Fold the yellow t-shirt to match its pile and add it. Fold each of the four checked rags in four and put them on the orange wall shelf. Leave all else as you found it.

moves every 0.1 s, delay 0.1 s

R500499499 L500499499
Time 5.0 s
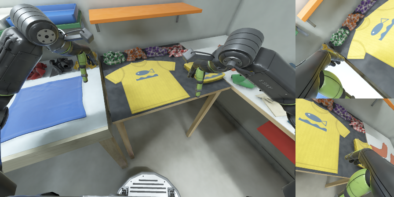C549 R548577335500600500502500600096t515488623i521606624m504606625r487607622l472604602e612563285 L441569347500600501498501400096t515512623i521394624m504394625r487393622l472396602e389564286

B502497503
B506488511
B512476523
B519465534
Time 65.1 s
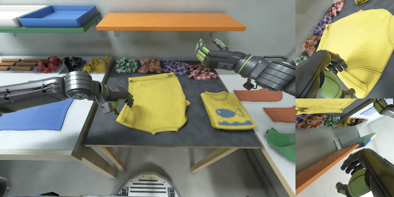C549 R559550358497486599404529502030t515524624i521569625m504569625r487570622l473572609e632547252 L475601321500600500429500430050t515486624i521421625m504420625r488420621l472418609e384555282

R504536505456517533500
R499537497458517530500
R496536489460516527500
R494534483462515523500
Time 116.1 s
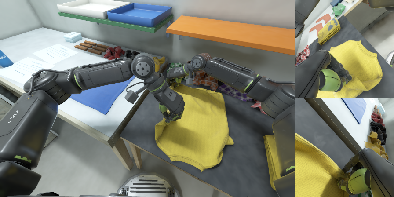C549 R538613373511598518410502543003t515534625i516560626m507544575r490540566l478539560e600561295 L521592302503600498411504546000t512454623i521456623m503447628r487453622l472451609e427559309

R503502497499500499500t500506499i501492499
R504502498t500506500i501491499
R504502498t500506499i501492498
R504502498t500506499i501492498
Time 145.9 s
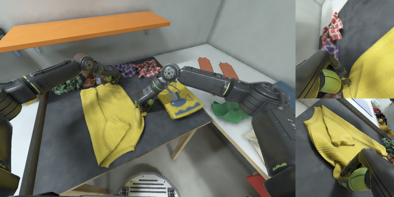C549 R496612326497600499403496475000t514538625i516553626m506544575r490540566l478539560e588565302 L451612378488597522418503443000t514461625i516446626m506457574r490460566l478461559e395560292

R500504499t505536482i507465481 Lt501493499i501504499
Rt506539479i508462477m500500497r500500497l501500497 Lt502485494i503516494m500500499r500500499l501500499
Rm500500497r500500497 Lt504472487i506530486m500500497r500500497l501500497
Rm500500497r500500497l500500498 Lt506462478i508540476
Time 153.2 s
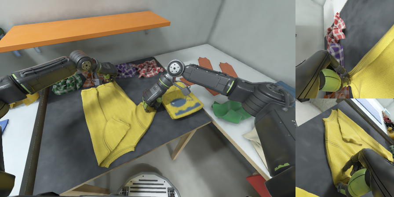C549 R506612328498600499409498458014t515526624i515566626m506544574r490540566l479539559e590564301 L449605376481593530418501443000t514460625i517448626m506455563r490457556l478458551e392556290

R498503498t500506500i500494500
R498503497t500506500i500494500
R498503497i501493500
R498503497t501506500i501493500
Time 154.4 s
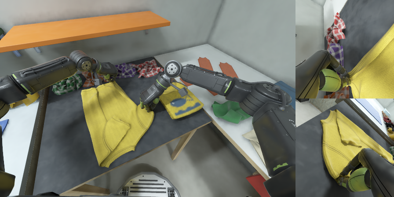C549 R502612327498600499409498458000t514537625i517551625m506544572r490540564l479539558e588565301 L449605376481593530418501443000t514460625i517448626m506455563r490457556l478458551e392556290

Rm500500497r500500497
Ri502483493m500500497r500500497l501501497
Rm500500497r500500497
Rm500500497r500500497l500500498
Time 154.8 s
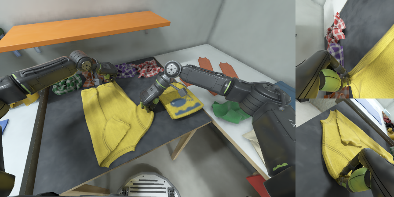C549 R502612327498600499409498458000t514538625i517551625m506544568r490540560l479540554e588565301 L449605376481593530418502443000t514460625i517448626m506455563r490457556l478458551e392556290

Rm500500497l500500498
Rm500500497r500501497l500500498
Rm500500497l500501498
Rm500501498
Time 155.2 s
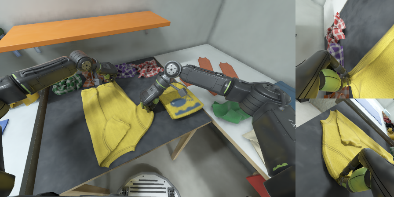C549 R502612327498600499409498458000t514537625i517551625m506544564r490541557l479540552e588565301 L449605376481593530418501443000t514460625i517448626m506455563r490457556l478458551e392556290

R501501499m500501498r500501499l500501499
R501500499500501500500l500501499
R501497498500502500500r499501499
R501493498500502500500r499501499
R501490497500502500500
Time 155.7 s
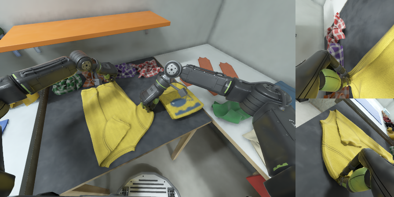C549 R502612326498600499409498459000t514537625i517551625m506545563r490542556l478541551e589564301 L449606376481593530418501443000t514460625i517448626m506455563r490457556l478458551e392556290

R500488496500502500500
R499487496500502500500r500501500
R498486495500503500500
R497484494500503500500
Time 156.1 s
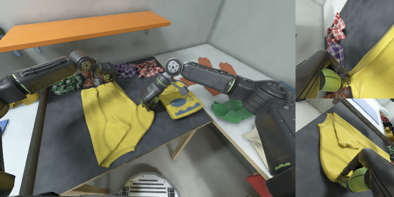C549 R502607325498600499407498462000t514537625i517551625m506545562r490543556l478541551e590562301 L449605376481593530418501443000t514460625i517448626m506455563r490457556l478458551e392556290

R496483493500503500500
R496485493
R497489494500501500500
hold
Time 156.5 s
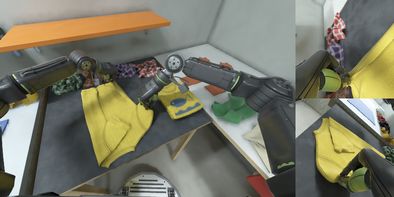C549 R500601322498600499406498466000t514537625i517551625m506545562r490543556l478541551e590559301 L449605376481593530418501443000t514460625i517448626m506455563r490457556l478458551e392556290

R500497498
hold
hold
hold
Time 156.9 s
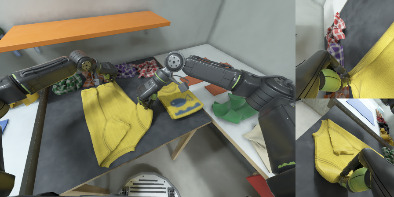C549 R500600322498600499406498466000t514537625i517551625m506545562r490543556l478541551e590559301 L449605376481593530418501443000t514460625i517448626m506455563r490457556l478458551e392556290

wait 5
R498496498500501500500 L500498499
R495491495500502500500 L499497498
R491486492500503500500 L498496498
R489484490500503500500e496487503 L498496498
R487485490501503500500e493487504 L498496497
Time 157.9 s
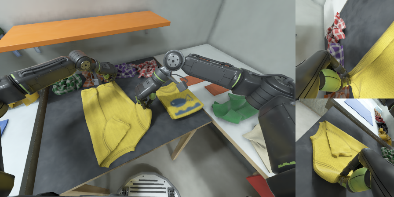C549 R497596320498600499405498469000t514537625i517551625m506545562r490543556l478541551e589555302 L448605375481593530418501443000t514460625i517448626m506455563r490457556l478458551e391555289

R486487489500503500500 L497496497
R485489489500503501500 L496497497
R484492489500504501500 L496499497
R482495488500504500500 L496499497
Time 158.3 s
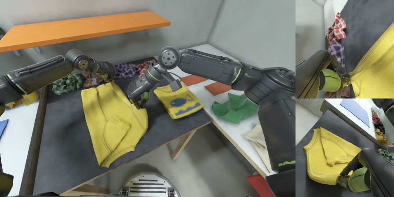C549 R490591316498600500404498473000t514537625i517551625m506545562r490543556l478541551e585552304 L447604375481593530418501443000t514460625i517448626m506455563r490457556l478458551e390555288

R481497488500503500500 L496499497499500500500
R480497487500503500500 L495499497
R480497487500503500500 L494499497
R480497487500503501500 L494499497499500500500
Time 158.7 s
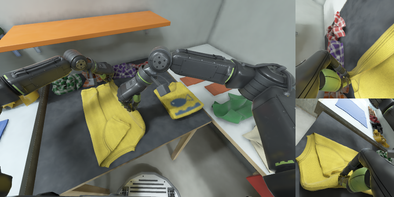C549 R482590311499600499402498478000t514538625i517551625m506545562r490543556l478541551e579550306 L444604374481594529418501443000t514460625i517448626m506455563r490457556l478458551e389555286

R481499488500503501500e484493504 L495500497
R481501489 L495500497499500500500
R482503489501502500500 L496501498499500500500
R483507489500502500500 L496501498499500500500
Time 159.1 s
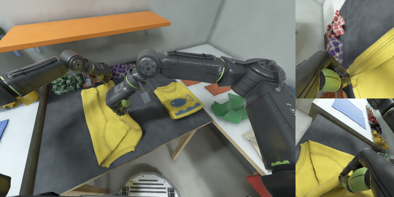C549 R472591306498600500402498482000t514538625i517551625m506545562r490543556l478541551e572548308 L442605373481594528418500443000t514460625i517448626m506455563r490457556l478458551e388555285

R484509490500502500500 L496502498499500500500
R485511491500502500500 L496502498499500499500
R485512491500502501500 L496502498499500499500
R487512492500502501500 L497502498
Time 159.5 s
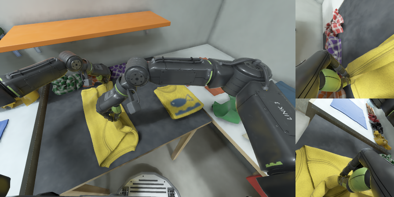C549 R466596302499600499401498485000t514538625i517551625m506545562r490543556l478541551e566549309 L440606372482595526418500443000t514460625i517448626m506455563r490457556l478458551e387556284

R489512493500502500500 L497502498499500500500
R490511493 L498501498
R491510493501501500500 L498501498499500499500
R492510494 L499501498
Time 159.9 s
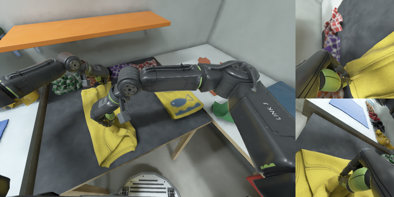C549 R461601300498600499401498487000t514538625i517551625m506545562r490543556l478541551e561551309 L438607372482595525418500443000t514460625i517448626m506455563r490457556l478458551e387557284

R493510495500501501500 L499501499
R496508497 L500500499
R498506498 L500500499499500500500
hold
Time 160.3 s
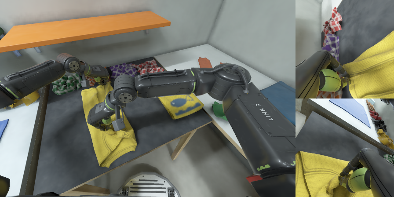C549 R458606298498600500401498488000t514538625i517551625m506545562r490543556l478541551e559554309 L438608372483596524418500443000t514460625i517448626m506455563r490457556l478458551e387557284

L501499499500500500500
hold
hold
R501499499
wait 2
R502501499 L501499499
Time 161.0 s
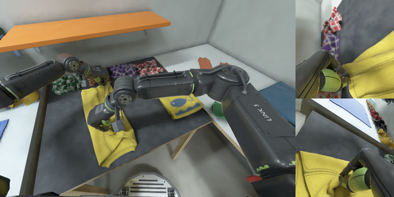C549 R458606298498600500401498488000t514538625i517551625m506545562r490543556l478541551e558554309 L438609372483596524418500443000t514460625i517448626m506455563r490457556l478458551e387557284

R503503499500499500500 L501500499
R504504499500498500500 L501501499
R504504500
R504504500500499500500 L501500499
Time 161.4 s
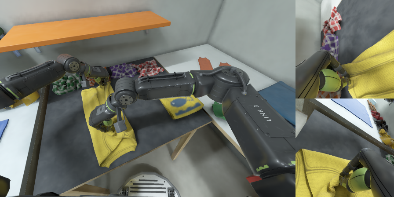C549 R459608298498600500401498486000t514538625i517551625m506545562r490543556l478541551e559555309 L438609372483596524418500443000t514460625i517448626m506455563r490457556l478458551e387557284

R503504499e500499500 L501501499
R502502499500499500500
hold
hold
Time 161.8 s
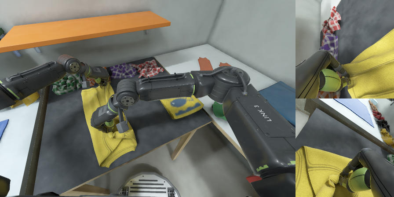C549 R459609298498600499401498485000t514538625i517551625m506545562r490543556l478541551e560555309 L438610372483596524418500443000t514460625i517448626m506455563r490457556l478458551e387558284

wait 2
R500499499501498500500t503515495i503486495m500500501l500500501 L500498499t505466482i507533481m500500501r500501501l500500501
R499500498501496500500t502504498i500498499m500499505r500498504l501499503 L499498498t503484492i503515492m500501505r500502503l501501503
R499500497500495500500t501493499i497513500m500498508r500496506l501498507 L498498498t502505498i499490500m500501509r500501505l501502507
R499499497500495500500t500489499i495519501m500500506r500499505l500499505 L498499498t501513500i498485500m500499507r500502505l500501505
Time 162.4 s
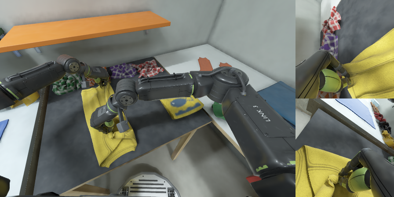C549 R459609298498600500402498479000t515535624i517555626m506543569r490540561l479540556e559556309 L437610371483596524418500443000t516461623i518444625m506456570r490458560l479460555e387557283

R499499498500495500500t501488500i496522500m500500506r500500503l500499503 L499499498t500516500i496484499m500500506l500501503
R498499498500496500500t500493500i498509499m500500502r500500502l500500502 L499499498t499511501i498490500m500500502r500500502l500500502
R498499497500496500500t500498500m500500502r500500502 L499498498t499504500i499497500m500500502r500500502
R498499497500495500500i500497499m500500502r500500502l500500502 L498498498m500501501r500500502l500500502
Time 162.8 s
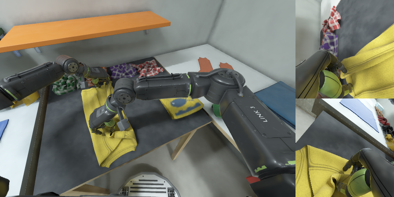C549 R458609297498600500404498474016t515526624i514569625m506544572r490540564l478540558e557557309 L436610371483596524418500443016t515475624i515431625m506456573r490459563l478460558e386558283

R497499497i501498500r500500502 L497498497t500499500i500501500r500500502
R494499495500498500500r500500502l501500501 L497499497r500500502l501500501
R490499492500497500500 L496499496500499500500
R487499490500497501500 L494498496
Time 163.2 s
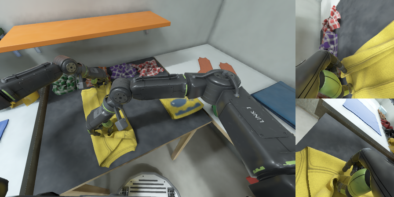C549 R455609295499600499405498469015t515526624i516567625m506543574r490540566l479539560e553558309 L434610370483596524418500442014t515474624i515432625m506457574r490459565l479460559e385558281

R486499490500497501500 L493498495500499500500
R488499491501497500500 L494498495500499500500
R491499492501497500500t500503500i500498500 L495498495500498500500
R494499493500497500500t501507499i501493499m500500498r500500498l500500498 L495498495
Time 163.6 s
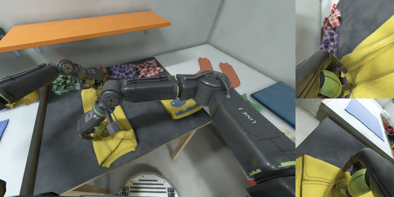C549 R449609292498600500407498464013t515527624i516566625m506543574r490540566l479540560e548558309 L431610368483596523420500440014t515474624i515432625m506457574r490459565l479460559e383557279

R496498494t501511497i501489497m500500497r500500497 L495498495500498500500
R499497496t500498500i499502500m500500501r500500501l500499500 L495498495500496500500
R500495496500501500500r500500502l500500501 L496496495500494500500
R501492496500503500500t499493502 L497493495500493500500
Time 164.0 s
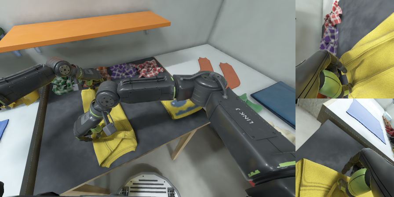C549 R448609290499600499407498464010t515529623i515564625m507543574r490540566l479539559e546558308 L429609367482596522423500436014t515474624i515432625m506457574r490459565l479460559e382557277

R502488496500505500500l500500501 L497490493499493500500
R502485496500505500500 L497489492499492499500
R502483496501505501500e501485501 L498488492499492499500
R502482496500505500500e501484501 L499487492499493499500e497493496
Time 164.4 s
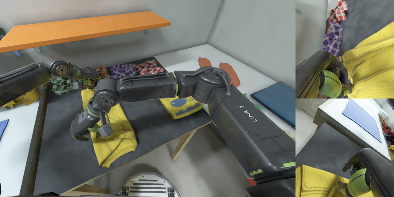C549 R448603289498600500404498470014t515526624i515566625m507544574r490540566l478539560e547553309 L427605364481596519431500428014t515474624i515432625m506457574r490459565l479460559e380555274

R502485497500504500500 L499488493499494500500
R501488497 L500491495500496500500
R501494498500501500500 L501496497500498500500
R501497499
